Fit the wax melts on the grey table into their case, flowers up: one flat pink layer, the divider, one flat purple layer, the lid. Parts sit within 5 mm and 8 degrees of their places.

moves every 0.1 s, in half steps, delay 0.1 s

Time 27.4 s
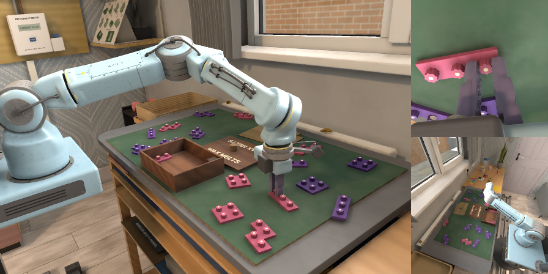C522 R539605416500600499464500593012e483529469

R493470504
R473456514500498500500
R453448525500494500500
R435450534500492500500
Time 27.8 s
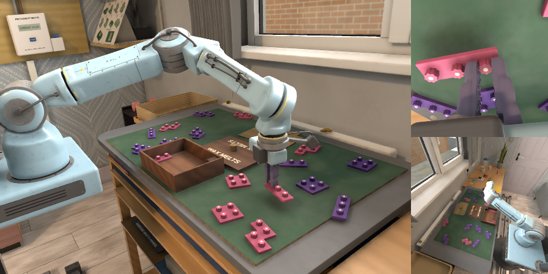C522 R534596418500600500462500593012e480520474

R424460538500492500500
R418470541501492502500
R415476542501492502500
R415482544498492501500e449458559
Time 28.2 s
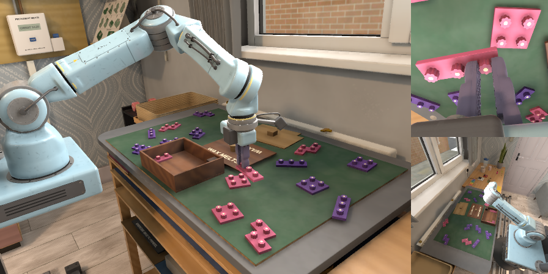C522 R514588428500600500456500590012e470507486

R413486545498492501500e446462558
R413490543501490502500e446460550
R413492543501490502500
R411494546500492500500
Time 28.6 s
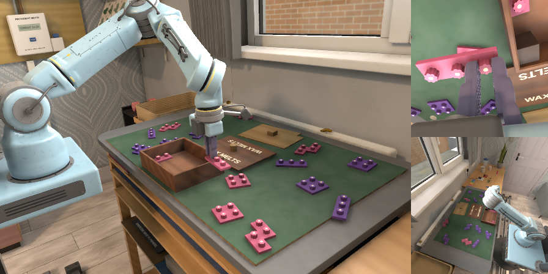C522 R495586438500600499450501587012e458498497

R411496546500492500500
R413502543501490502500
R415506542501490502500
R420510541500492500500
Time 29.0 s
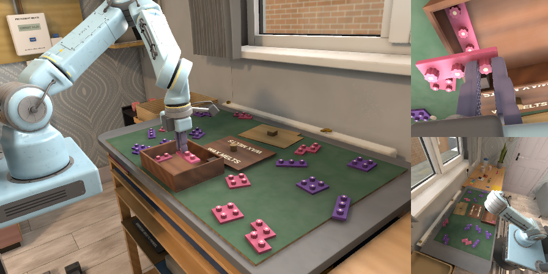C522 R479586446500600500445500583012e445491505

R431514533500494500500e458496534
R454518522500496500500e476506526
R476518511
R491512505
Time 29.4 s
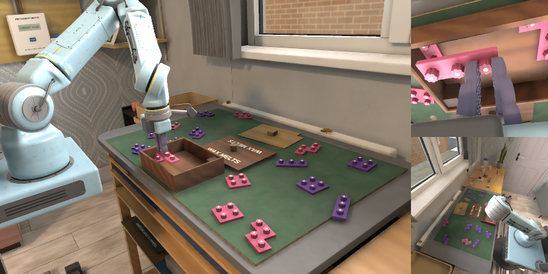C522 R468590451501600500442501582012e439491511

hold
hold
hold
hold
R500514500
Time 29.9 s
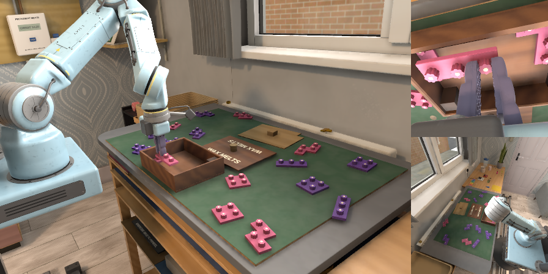C522 R468590451501600500442501582012e439492511

R500530500498498501500
R500542500
R500544500
R500540500
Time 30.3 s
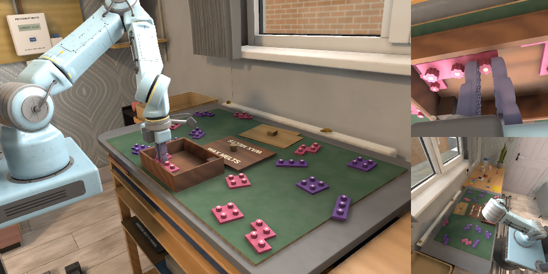C522 R468598451501600499442501581012e444498512

R499530498
R501516496
R500508494
R500504494
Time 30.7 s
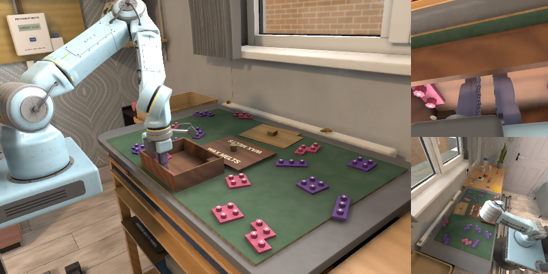C522 R468603450500600499442501581012e447502512

R501504496
hold
hold
R500502500500500500505
hold
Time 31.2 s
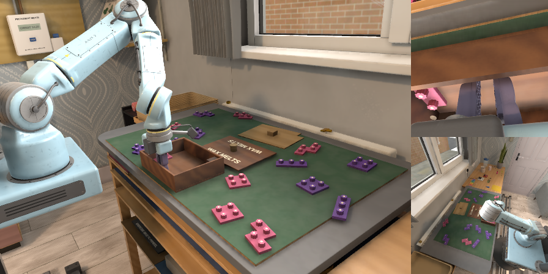C522 R468603450500600499442501581013e448503512

hold
hold
R500498500
R502496499
R502484499
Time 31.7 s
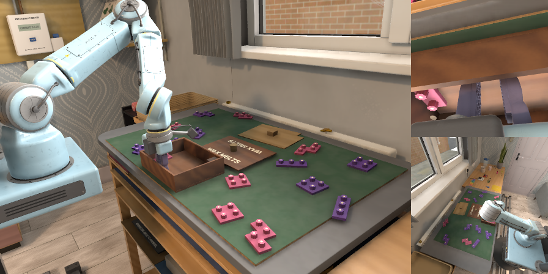C522 R468603450500600499442501581017e448503512

R500464500
R499442498
R503424495500498500500
R515426481500494500500
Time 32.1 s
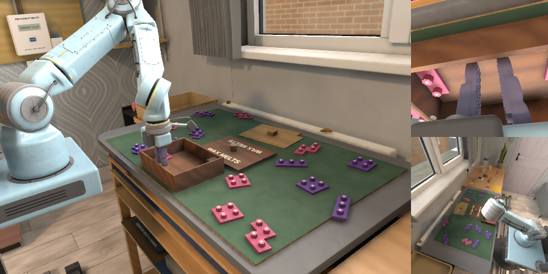C522 R468593449501600499441501581017e441492509

R533438459500488500500
R550458439500482500500
R559480426500478500500
R564498420500474500500
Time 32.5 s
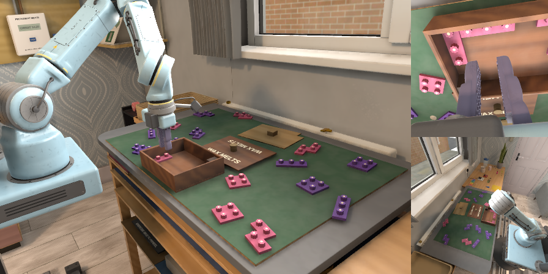C522 R476582440501600499433501574017e446485497

R566508420500474500500
R564516420500476500500e569526431
R564522422498476501500
R562530423498476501500
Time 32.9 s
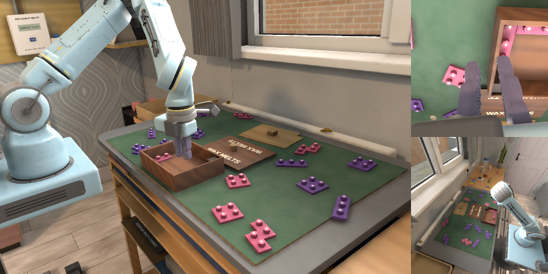C522 R492585420499600499419500559017e461490481

R560536423499476498500
R554542431499478498500
R547550442500482500500
R533550459500486500500
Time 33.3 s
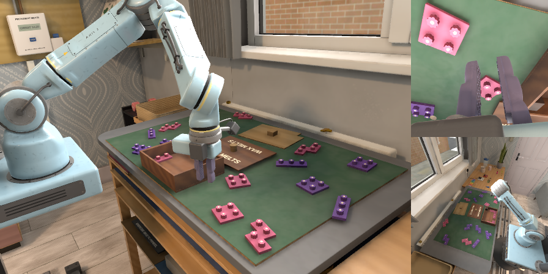C522 R503592406499600499411500546017e473499466

R517540480
R507524494499498498500
R502512499
hold
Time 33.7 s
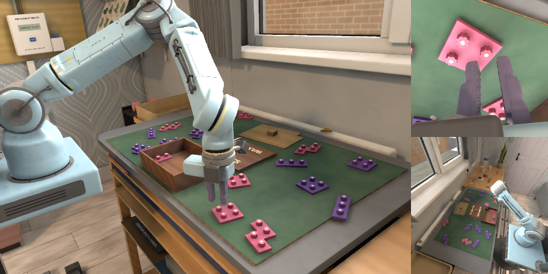C522 R506600402499600499409500541017e476503462

hold
hold
R498508501
R498518501
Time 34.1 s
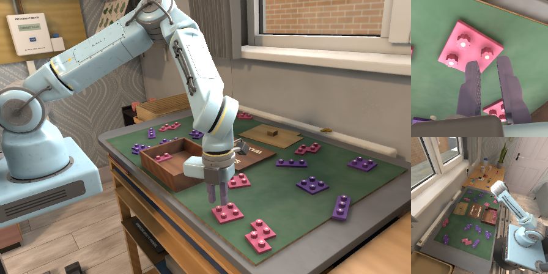C522 R506601402500600499409500541017e476504463

R500522500
R500518500
R500512500
hold
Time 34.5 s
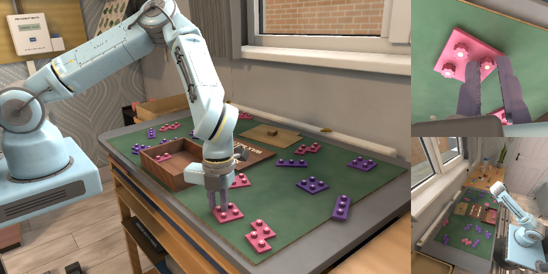C522 R506605402499600499409500541017e477506462

hold
hold
R500500500500500500493
hold
hold
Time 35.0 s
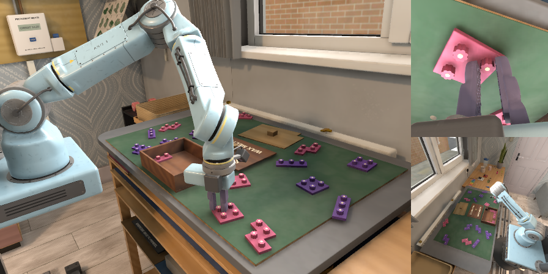C522 R506605402500600499409500541013e477506462

hold
R499490502
R496474507500500500497
R487460525500496500500e479470527
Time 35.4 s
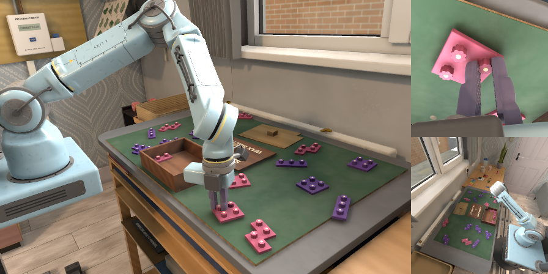C522 R505601403500600499409500541012e476504463

R473454548500492500500
R460454568500490500500
R453460581500488500500
R451468588500486500500
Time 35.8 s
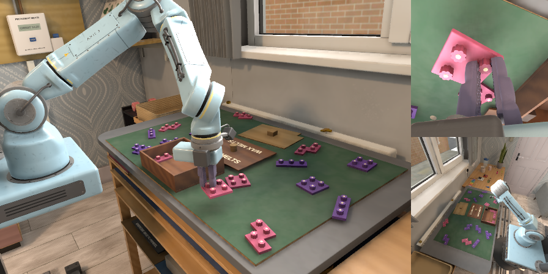C522 R498593417500600499406500535012e467493474

R449474588500486500500
R447478589501486502500e436462565
R447484593501486502500
R451492588500486500500
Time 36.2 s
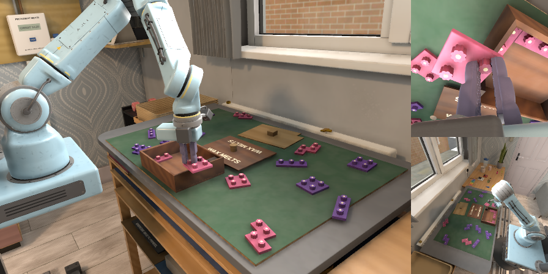C522 R486588436500600499403500525012e452484488

R453500581500486500500
R463510565501490502500
R479518540501494502500
R491516517
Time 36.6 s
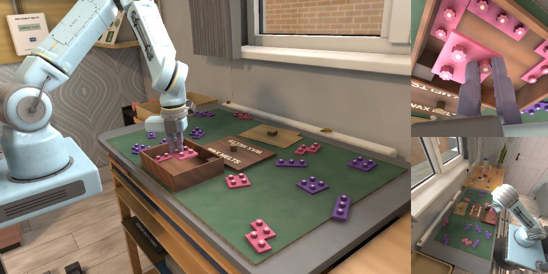C522 R479589450500600499401500517012e443481496

R495508506
hold
hold
hold
R500514500
